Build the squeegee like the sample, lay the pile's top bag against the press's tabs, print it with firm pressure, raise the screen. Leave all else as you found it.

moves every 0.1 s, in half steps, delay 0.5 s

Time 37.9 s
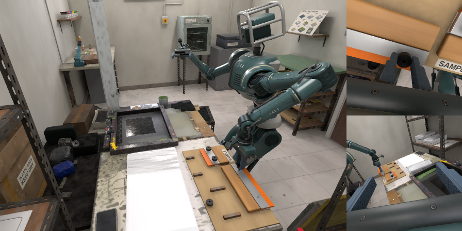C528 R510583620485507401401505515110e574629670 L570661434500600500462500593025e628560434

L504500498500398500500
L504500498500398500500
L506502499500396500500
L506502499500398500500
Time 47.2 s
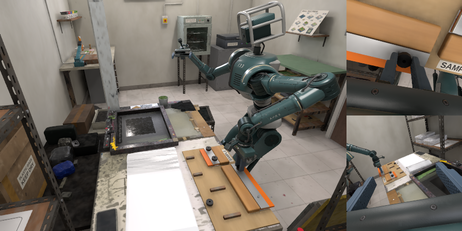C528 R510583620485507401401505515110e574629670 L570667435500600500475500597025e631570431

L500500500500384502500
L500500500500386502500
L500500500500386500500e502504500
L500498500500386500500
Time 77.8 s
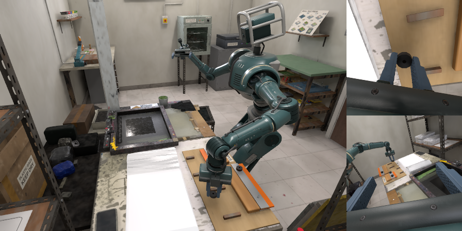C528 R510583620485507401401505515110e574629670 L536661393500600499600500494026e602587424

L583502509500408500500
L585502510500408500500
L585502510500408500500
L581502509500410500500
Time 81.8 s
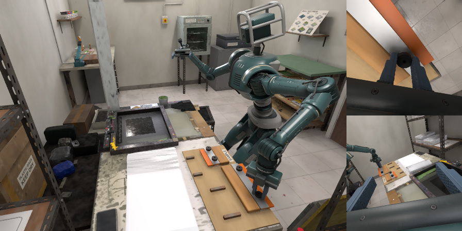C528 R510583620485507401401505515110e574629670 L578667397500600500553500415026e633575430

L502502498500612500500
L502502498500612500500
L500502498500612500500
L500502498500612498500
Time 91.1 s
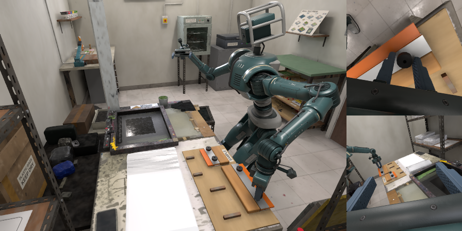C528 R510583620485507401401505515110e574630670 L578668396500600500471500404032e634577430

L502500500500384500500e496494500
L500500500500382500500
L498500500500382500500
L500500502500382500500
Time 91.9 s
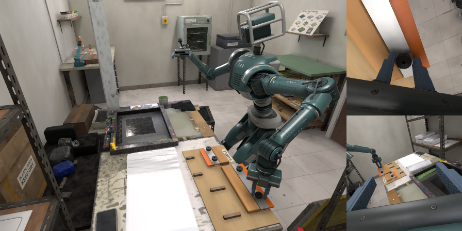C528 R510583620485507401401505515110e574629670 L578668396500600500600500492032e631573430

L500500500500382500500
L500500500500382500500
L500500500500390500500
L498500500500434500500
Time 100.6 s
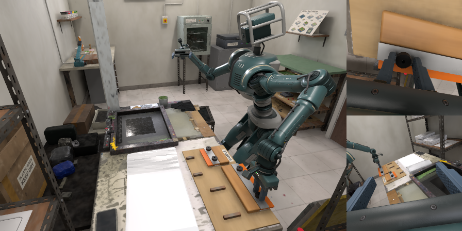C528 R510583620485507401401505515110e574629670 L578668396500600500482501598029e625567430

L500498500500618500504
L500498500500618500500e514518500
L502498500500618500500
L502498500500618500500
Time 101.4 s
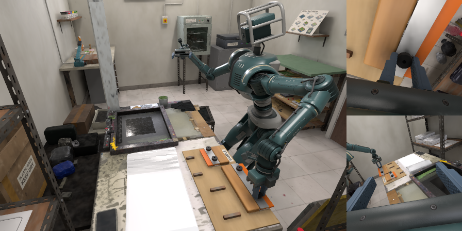C528 R510583620485507401401505515110e574629670 L578668397500600500598500518026e631573430

L500498500500618500500
L500498500500616500500
L502498500500618500500
L502498500500618498500e508512501
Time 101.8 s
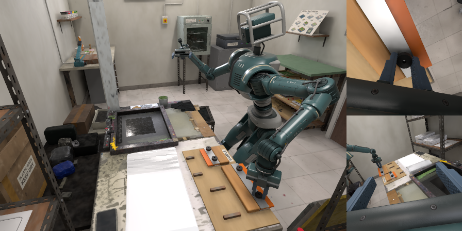C528 R510583620485507401401505515110e574630670 L578668396500600500568500426026e633576430

L500498500500618498500
L498498500500618500500
L500498500500618500500
L500498500500618498500e506510501
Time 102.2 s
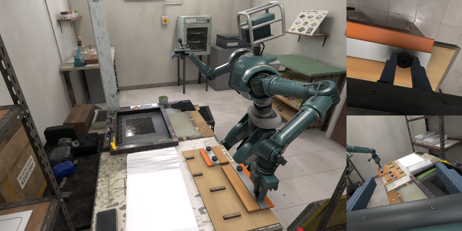C528 R510583620485507401401505515110e574630670 L578668396500600500497500400025e634577430

L500498500500618498500
L500498500500616500500
L500498502500618500500
L500498502500618498500e504510500
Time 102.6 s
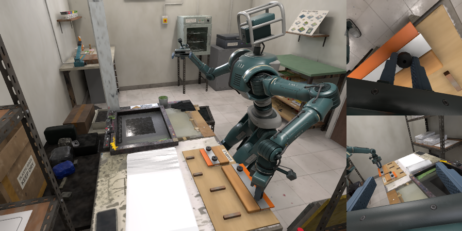C528 R510583620485507401401505515110e574630670 L578668396500600500420500440025e635580430

L500498502500610498500
L500498500500568500500
L500498500500524500500
hold
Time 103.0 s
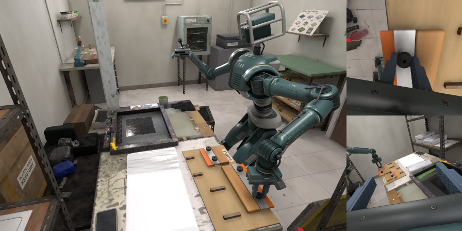C528 R510583620485507401401505515110e574629670 L578668396500600500403500525025e636581431

hold
L500498500500452500510
L500498500498406500507
L500498500500390500500
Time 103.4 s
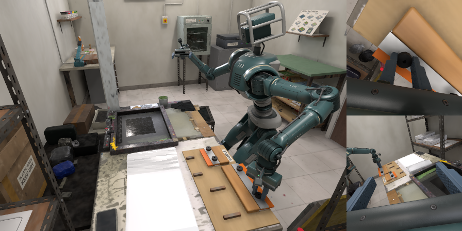C528 R510583620485507401401505515110e574629670 L578668396500600500437500578025e637583431

L500500500500390500500e498498500
L500500500500390500500
L500500500500388500500
L502500500500388500500
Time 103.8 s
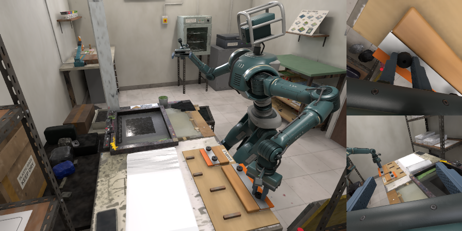C528 R510583620485507401401505515110e574629670 L578668396499600500420500560031e636581431

L500500500500388500500
L500500500500388500500e498496500
L500500500500390500500
L500500500500390500500
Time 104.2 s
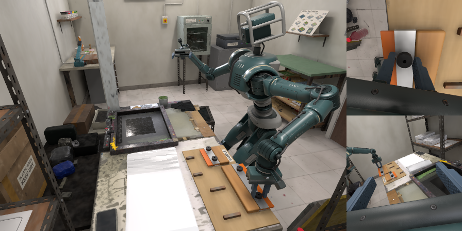C528 R510583620485507401401505515110e574630670 L578668396500600500402500481032e636580431

L500500500500388500500
L500500500500388500500
L500500500498390502500e498496500
L500500500498390500500
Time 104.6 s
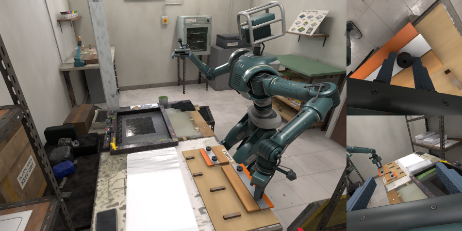C528 R510583620485507401401505515110e574629670 L578668396500600500458500409032e635579430

L502500500500388500500
L500500500500388502500
L500500502500388502500
L500500502500390500500
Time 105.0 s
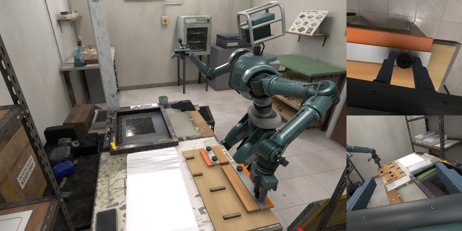C528 R510583620485507401401505515110e574629670 L578668396500600500541500409032e633577430

L500500500500390500500
L500500500500388500500e494494499
L500500500500388500500
L498500500500390502500
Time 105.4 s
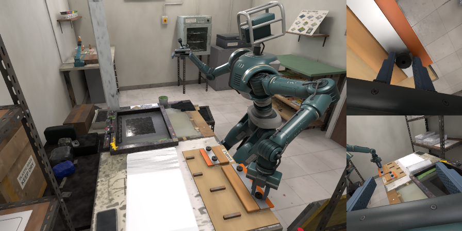C528 R510583620485507401401505515110e574629670 L578668396500600500592500460032e632574430

L500502500500398502500
L500500500500436500500
L500500500
hold
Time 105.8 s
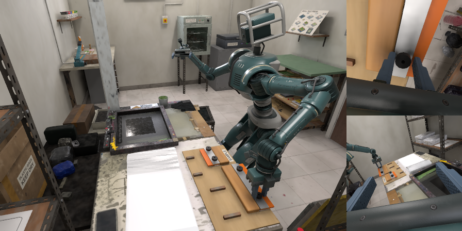C528 R510583620485507401401505515110e574629670 L578668397500600500591500543032e630572430

hold
hold
hold
hold
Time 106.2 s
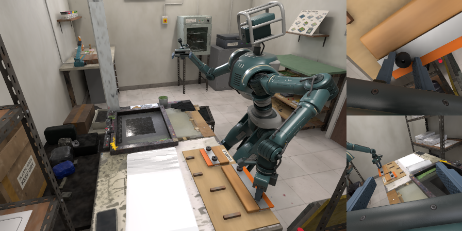C528 R510583620485507401401505515110e574629670 L578668396500600500551500586032e629570430

L500502500
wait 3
L500500500500544500468
L500502500500590500500
L502502500500604500500
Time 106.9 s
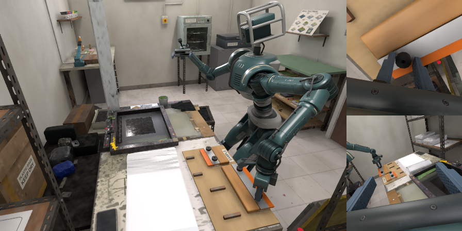C528 R510583620485507401401505515110e574629670 L578668396500600500551500586032e628570430

L502504500500606500500e512518499
L502504500500606500500
L502504500500608500500
L502506500500608498500
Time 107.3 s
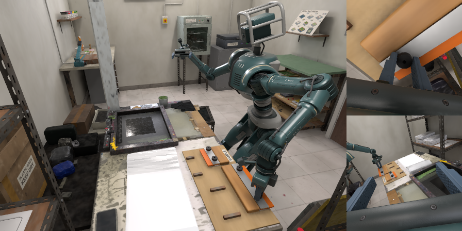C528 R510583620485507401401505515110e574629670 L578668396500600500576500565026e629571430

L502506500500606498500
L502506500500606498500
L502508500500608498500e506516499
L502508498500608498500e506516499
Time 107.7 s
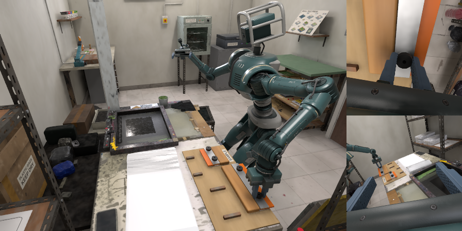C528 R510583620485507401401505515110e574629670 L578669396500600500599500489026e631574430

L502508498500608498500e502514498
L502510498500606498500e500512498
L502510498500606498500e500512498
L502510498500606498500e500510498
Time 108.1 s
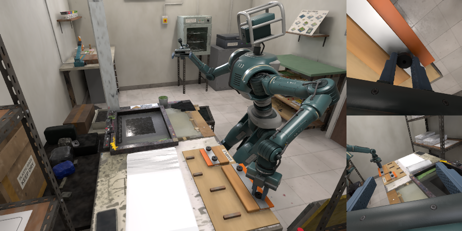C528 R510583620485507401401505515110e574629670 L578669396499600500561500421026e633576430

L502512498500602498500e504508500
L502512498500572500500
L502512498500536500500
L502512498500514500500
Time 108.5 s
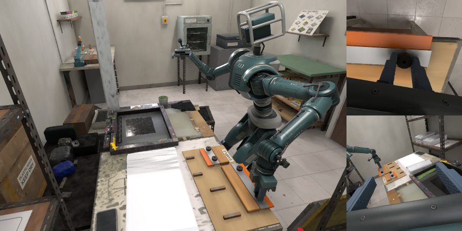C528 R510583620485507401401505515110e574630670 L577669397500600500474500403026e634579430

hold
L502512498500500498500
hold
L502512498500506498500
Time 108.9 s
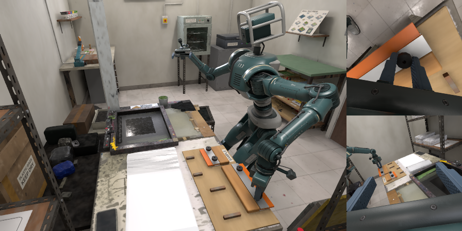C528 R510583621485507401401505515110e574630670 L578669397499600500434500425026e635580430

L502512498500546498500
L502510498500582500500
L502510498500570500500
L502510498500538498500
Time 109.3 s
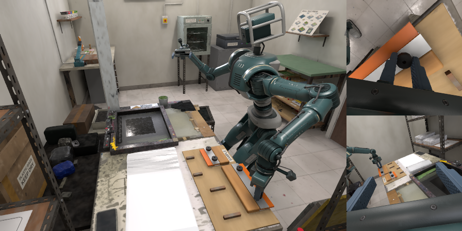C528 R510583621485507401401505515110e574630670 L578669397500600500433500425026e635580430

L502510498500516498500
hold
hold
L502510498500518500500
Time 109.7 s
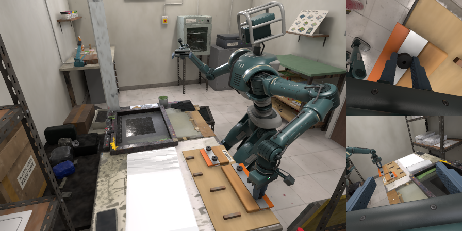C528 R510583620485507401401505515110e574629670 L578669397499600500408499462025e635580430

L500510498500530500500
L500510498500524498500
hold
hold
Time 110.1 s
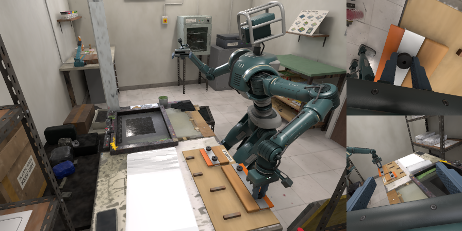C528 R510583620485507401401505515110e574629670 L578669397500600500406500465025e635580430

L502504498500502500539
L502498498
hold
L500492500
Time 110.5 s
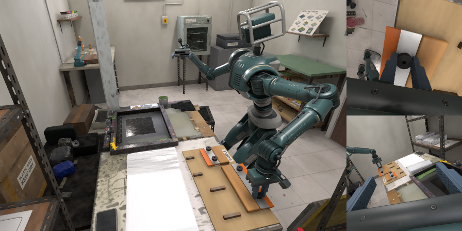C528 R510583620485507401401505515110e574629670 L578669397500600500402500479025e635580430

L500478500
L500460500e515494508
L500444500e515494508
L500438500
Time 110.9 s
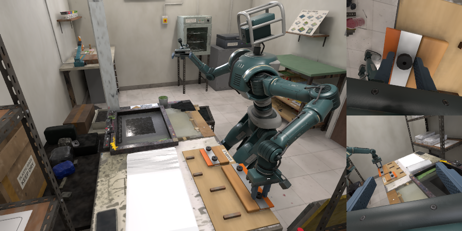C528 R510583620485507401401505515110e574629670 L578669396500600500402500479050e635580430

L500446502
L502460500
L500480500
L498494500
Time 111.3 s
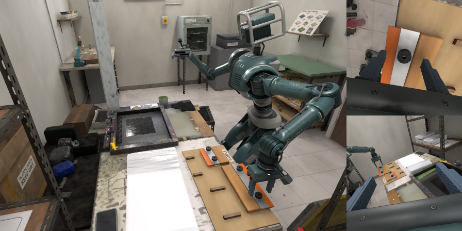C528 R510583620485507401401505515110e574629670 L578660396500600500402500480064e638579432

L500500500
hold
hold
L498502498
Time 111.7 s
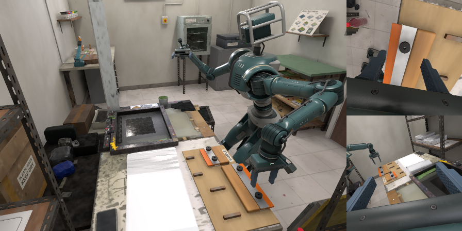C528 R510583620485507401401505515110e574629670 L578651396500600500402500480064e640577433

L494502495496498502500
L491502495494496503500
L485502492489496505500
L479502488487494507500
L472502485485492508500e498508498
L466500484481492512500e500510498
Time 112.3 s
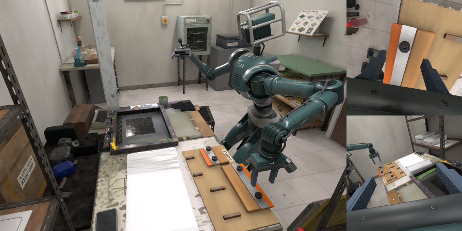C528 R510583620485507401401505515110e574629670 L577652396499600499402499479064e640577433

L457498485480492516500
L451496486480492520500
L441492487477492526500
L432484492478492532500
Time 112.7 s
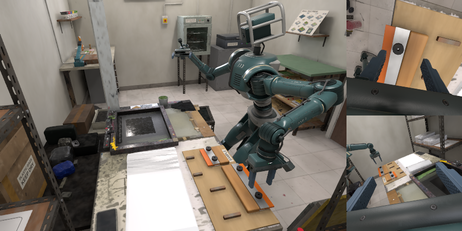C528 R510583620485507401401505515110e574630670 L574652394496600491403494475064e639577433

L423476501480494536500
L416470511481496540500
L407462520485502547500
L402454531486508549500e492508495
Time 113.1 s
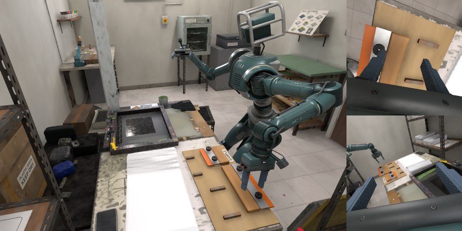C528 R510583620485507401401505515110e574629670 L562651390481594473408474472064e639579432

L401446539487514547500e491498495
L405440544487520543500e485502492
L410436550485526541500e483506492
L412436563486532539500e481502492
